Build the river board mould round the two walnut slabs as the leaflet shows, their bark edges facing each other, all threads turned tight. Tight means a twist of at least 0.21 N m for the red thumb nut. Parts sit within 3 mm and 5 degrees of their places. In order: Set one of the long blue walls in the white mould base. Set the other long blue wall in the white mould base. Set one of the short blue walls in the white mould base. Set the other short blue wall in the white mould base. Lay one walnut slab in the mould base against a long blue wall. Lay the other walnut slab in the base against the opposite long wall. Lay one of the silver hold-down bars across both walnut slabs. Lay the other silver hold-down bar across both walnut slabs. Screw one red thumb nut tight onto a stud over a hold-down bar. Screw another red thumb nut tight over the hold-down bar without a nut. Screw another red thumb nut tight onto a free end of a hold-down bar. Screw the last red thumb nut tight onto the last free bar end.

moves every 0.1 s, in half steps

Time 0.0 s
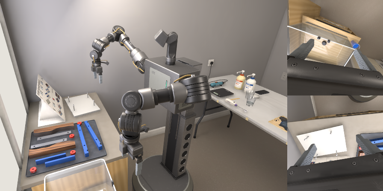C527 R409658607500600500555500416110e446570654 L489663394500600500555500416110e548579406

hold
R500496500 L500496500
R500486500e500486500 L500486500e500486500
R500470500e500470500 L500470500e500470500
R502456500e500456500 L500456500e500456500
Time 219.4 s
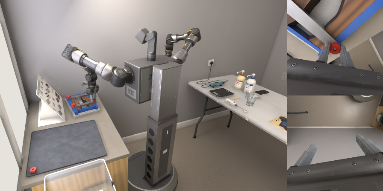C527 R564660717500600500422500438110e613572684 L395706610500600500552500586029e375593570

L500500500500588500500
L500500500500472500500
hold
hold
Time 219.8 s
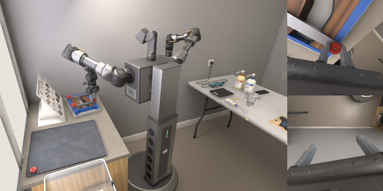C527 R564660717500600500422500438110e613572684 L395706610500600500557500582029e375593570

hold
hold
L500500500500498500513
hold
hold
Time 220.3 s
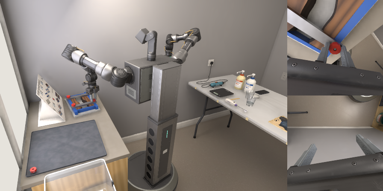C527 R564660717500600500422500438110e613572684 L395706610500600500555500583039e375593570

L500500500500498500500
L499490498
L499468498
L497452493500496500500
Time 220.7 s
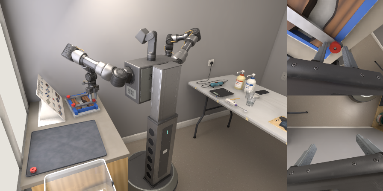C527 R563660717500600500422500438110e613572684 L395704610500600500554500584042e376591569

L492452482500490500500
L482464462500480500503
L468482440500468500500
L455494415500456500500
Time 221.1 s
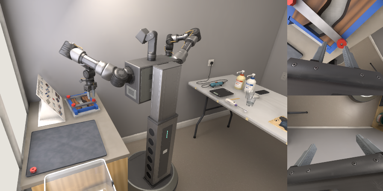C527 R564660717500600500422500438110e613572684 L392696603500600500544500590045e375586559

L445498391500444500500
L441498375500436500500e484522348
L444498367500432500500e494532336
L447498364500430500500e508540332
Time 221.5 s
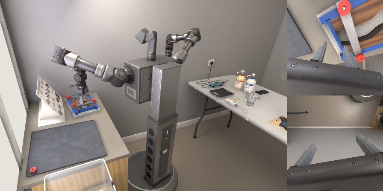C527 R564660717500600500422500438110e613573684 L381696580500600501504499600045e372590531

L449498363498430501500e519554329
L462500384498440501500e526562355
L477500421497460499500e521550405
L488500455498478501500e514530451
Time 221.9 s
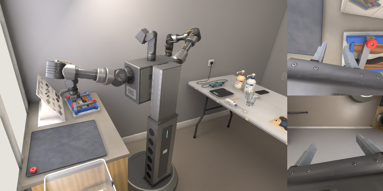C527 R564660717500600500422500438110e613573684 L373696558500600501465499594045e376601503

L490498472498486501500
L492500475498486501500
L493498473498486501500
L492500471498486501500
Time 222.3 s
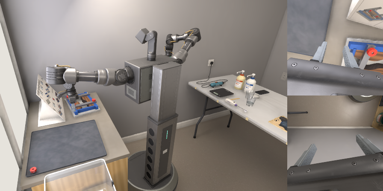C527 R564660717500600500422500438110e613572684 L372696553500600500456500590045e378606496

L493500473500486500500e511548465
L494500474500486500500e512552467
L494498474500488500500e514536470
L493498473498488501500e512512478
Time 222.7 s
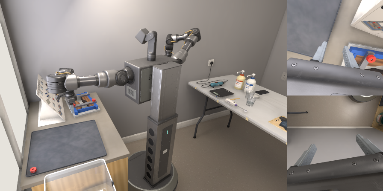C527 R564660717500600500422500438110e613573684 L370696547500600501448500585045e381615489

L495498467500484500500e519474477
L496500460500480500500e524440479
L495500457500478500500e527420482
L496500454500480500500e528424488
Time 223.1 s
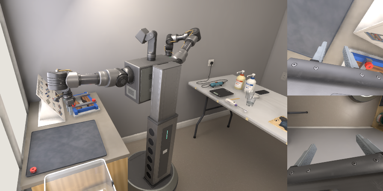C527 R564660717500600500422500438110e613572684 L369696540500600501438500578045e385606485

L493498457500480500500e526430494
L493498457500480500500e524444494
L494500444500472500500
L494500409500456500500
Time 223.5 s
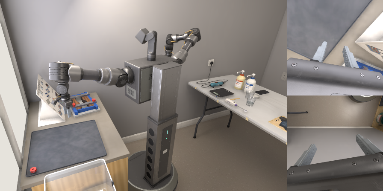C527 R564660717500600500422500438110e613572684 L368696531500600500427500568045e390594484

L492502373500440500500
L493504355500432500500
L493508353500432500500
L490512357500432500500
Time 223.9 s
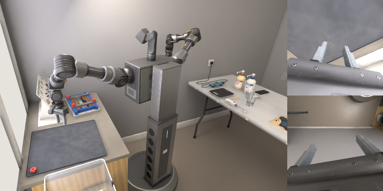C527 R564660717500600500422500438110e613572684 L366697505500600501405500531045e402584476

L486516358497432499500
L484520359497430499500
L481524361498432501500
L478526360500432500500
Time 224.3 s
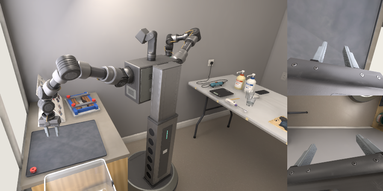C527 R564660717500600500422500438110e613572684 L363700478500600500401500484045e407585471

L478528360500432500500
L476530360500432500500
L475532367498434501500
L475532378498440501500
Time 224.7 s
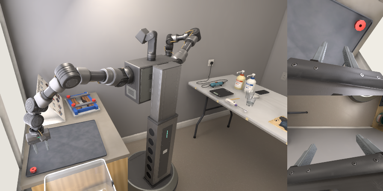C527 R564660717500600500422500438110e613572684 L359706450500600501419501442045e406595468

L477528395498448501500
L482522421498460501500
L487516449498472501500
L493508477
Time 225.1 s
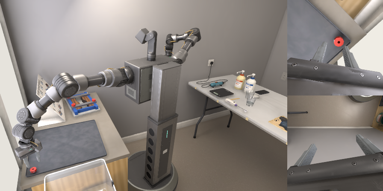C527 R563660717500600500422500438110e613572684 L355711433500600500439500421045e402607467

hold
hold
hold
hold
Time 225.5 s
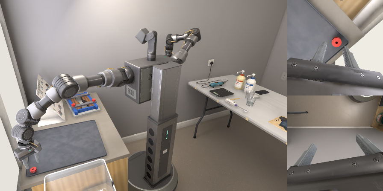C527 R564660717500600500422500438110e613572684 L355711433499600500440500420045e402608467

L499508498500492500500
L499518498500488500500
L500530500500490500500
L501536502
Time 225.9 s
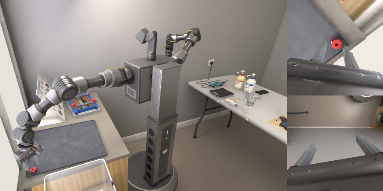C527 R564660717500600500422500438110e613572684 L355715432500600500445500416045e401610467

L500536500500498500500
L500530500
L500518500
hold
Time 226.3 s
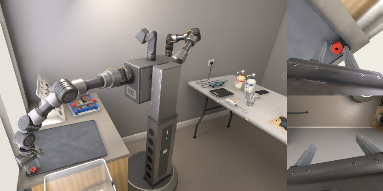C527 R564660717500600500422500438110e613572684 L354720432500600500446500416045e400615468

hold
L502498499500500500460
L502500499500500500460
L500500500500500500460
L500500500500500500460
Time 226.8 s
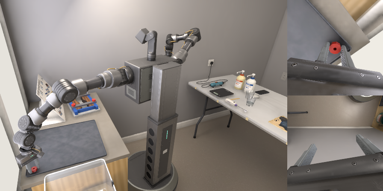C527 R564660717500600500422500438110e613572684 L355720432500600500446500416031e400615468

hold
L500500500
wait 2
R500496500 L500496500
R500482500e500484500 L500482500e498484501
R500464500e500466500 L500466500e498468501
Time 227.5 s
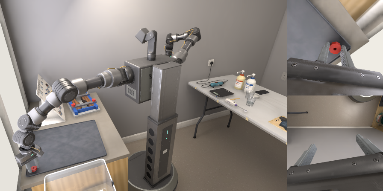C527 R563658717500600500422500438110e613572684 L354718432500600500446500416030e400614468

R500450500e499450498 L500450500e500452500
R502444499e498448496 L500442500e502446499
R500446500e498450496 L500444500e502448499
R500454500e500456500 L502454499e500456500
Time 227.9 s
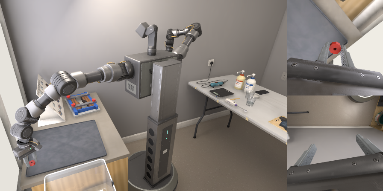C527 R564647717500600500422500438110e613562683 L354707432500600500446500416030e400604468

R500460500e501458502 L501460502e498460501
R500466500e502462504 L500466500e496464502
R500480500e500474504 L500478500e496478502
Re500490504
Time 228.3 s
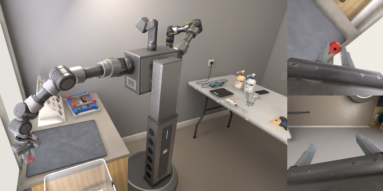C527 R564642717500600500422500438110e613554684 L355702432500600500446500416030e400597468

hold
L500500500
hold
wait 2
Le503508497
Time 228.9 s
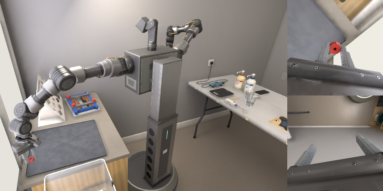C527 R563642717500600500422500438110e613554684 L354702432500600500446500416030e400597468

Le510518492
Le512522488
Le511524489
Le508524492
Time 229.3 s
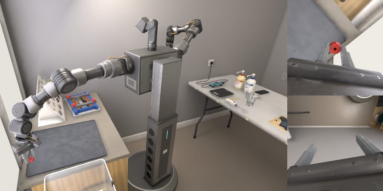C527 R563642717500600500422500438110e613554684 L354702432499600500446500416030e402601466

Le505522496
Le502526495
L500500500499500498500e501526502
L500500500e499524503
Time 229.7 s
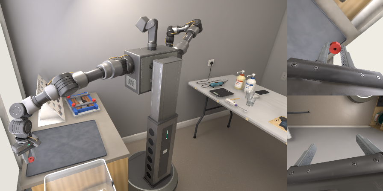C527 R563642717500600500422500438110e613554684 L354702432500600500446500416030e403605465

hold
hold
hold
hold
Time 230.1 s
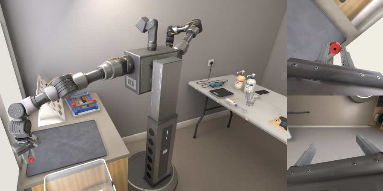C527 R563642717500600500422500438110e613554684 L354702432500600500446500416030e402607465

L504496524
L506494552
L507488584500502500500
R503500501 L509484609500504500500
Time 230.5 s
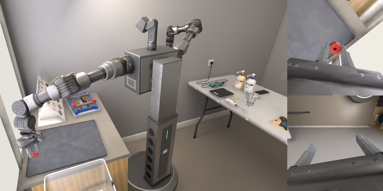C527 R563642717500600500422500438110e613554684 L355701444500600499445500416030e407605462

L510482628500504500500
L512484636502504499500
L511484641502504499500
L512486642502504499500e488492507
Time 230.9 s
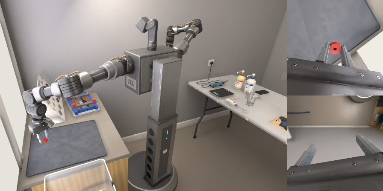C527 R564642717500600500422500438110e613554684 L357697470500600499443499418030e412603459

L510486643502504499500e471486519
L512488642502504499500e457484531
L513488644502504499500
L513490644502504499500
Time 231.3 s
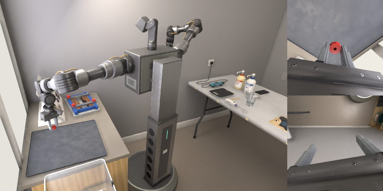C527 R564642717500600500422500438110e613554684 L360695498499600499441499419030e405601463

L511490641502504499500
L512490638502504499500
L511492639500504500500
L512492642499504498500
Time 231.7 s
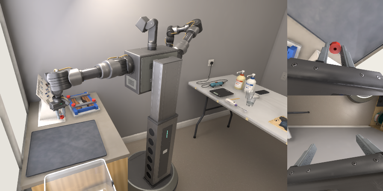C527 R564642717500600500422500438110e613554684 L362693525499600500439499421030e392603474

L512494642499504498500
L511496641502504499500
L512498638502504499500
L513500640502504499500
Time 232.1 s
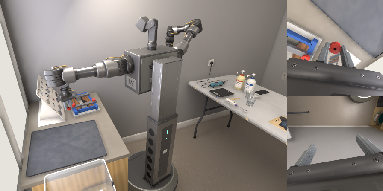C527 R564642717500600500422500438110e613554684 L364692553500600500436500423030e378607494

L513502640500504500500e441506629
L512504642500504500500e448484639
Re499500498 L510504643501504502500e458464648
L511506639500504500500e472472644
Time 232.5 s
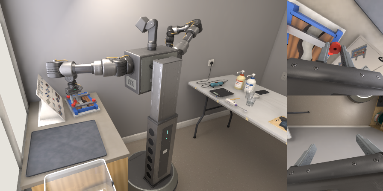C527 R564642717500600500422500438110e613554684 L367693581500600500434500424030e367605521

L510508637500504500500e484486643
L512512638502504499500e496498640
Re500502500 L511514639503504501500e504506639
L511514641503504501500
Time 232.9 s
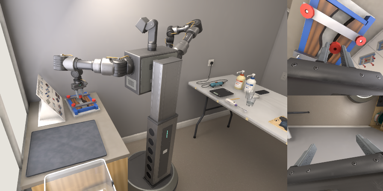C527 R564642717500600500422500438110e613554684 L369696608500600500433500426030e366604549

L513514640500506500500
L512516638
L511516630501504502500
L510514617
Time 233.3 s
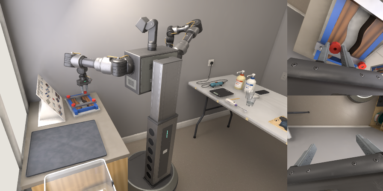C527 R564642718500600500422500438110e613554684 L371699635500600500430500428030e372607576

L508512586
L505508559502502499500
L502504530
hold
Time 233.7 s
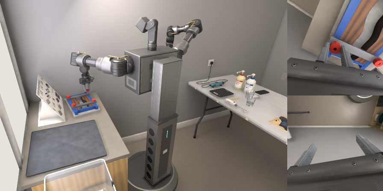C527 R564642717500600500422500438110e613554684 L372700645500600500430500429030e379609589

L498500501501500502500
hold
hold
L500500500
L499502498
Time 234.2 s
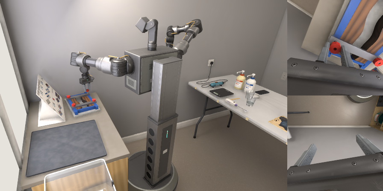C527 R564642717500600500422500438110e613554684 L372700645500600500430500429030e379609589

L499506498
L499510498
L501510497
L502510499
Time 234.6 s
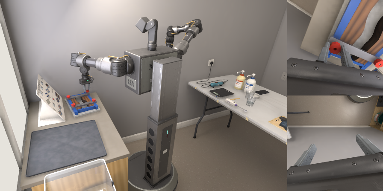C527 R564642717500600500422500438110e613554684 L372702645500600500430500429030e379610589

L500510500
L500510500
L499510498
L500510500
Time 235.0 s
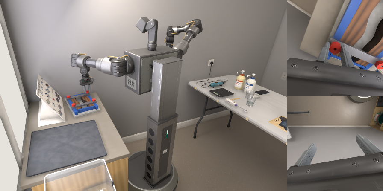C527 R564642717500600500422500438110e613554684 L372704645500600500430500429030e379611589

L500508500500524500500e502494506
L500504500500568500500e502482510
L499502498500606500500
L499502498500620500500
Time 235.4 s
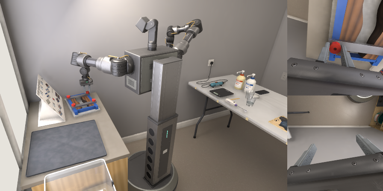C527 R564642717500600500422500438110e613554684 L372705645500600500408500461030e379609590

L499502498498622501500
L497502499498622501500e508474514
L497502499500622500500
L497502499500624500500e505484507
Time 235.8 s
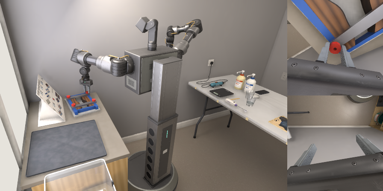C527 R564642717500600500422500438110e613554684 L372705645500600500409500541030e380604592

L498502501500622500500e500496504
L498502501500622500500e499502503
L498502501500622500500e499506503
L498502501501624502500e500502500
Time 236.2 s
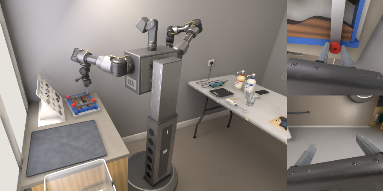C527 R564642717500600500422500438110e613554684 L372705645500600500469500595030e381604593

L498502501501624502500e502502499
L498502501500622500500e502498504
L498502501500622500500e499502503
L498502501501622502500e500502500
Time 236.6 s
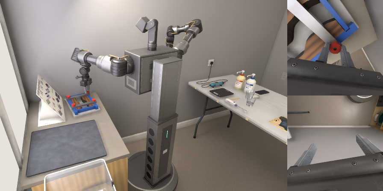C527 R564642717500600500422500438110e613554684 L372705645500600500549500587030e381604593

L500502500501624502500e499502498
L500502500500622500500e498502501
L500502500500622500500e500502500
L500502500500622500500e498502501
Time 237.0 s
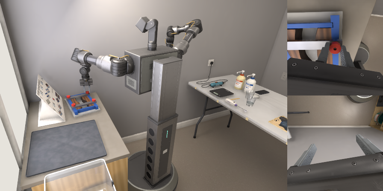C527 R564642717500600500422500438110e613554684 L372705645500600500598500522030e381604593

L500502500500622500500e498500501
L500502500500624500500e499498503
L500502500500624500500e501498502
L500502500500622500500e498502501
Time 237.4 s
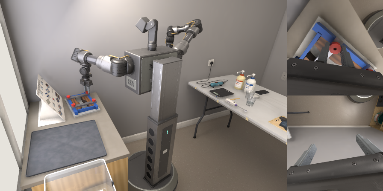C527 R564642717500600500422500438110e613554684 L372705645500600500582500443030e381603593

L500502500500622500500
L500502500500622500500
L500502500500598500510
L500500500500550500507
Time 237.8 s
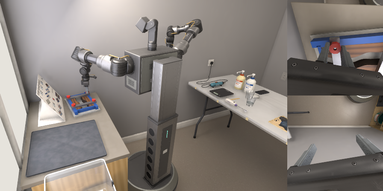C527 R564642717500600500422500438110e613554684 L372705645500600500518500402034e382601594

L500498500500486500500
L497496499500424500500
L497498499500384500500
L499500498500370500500
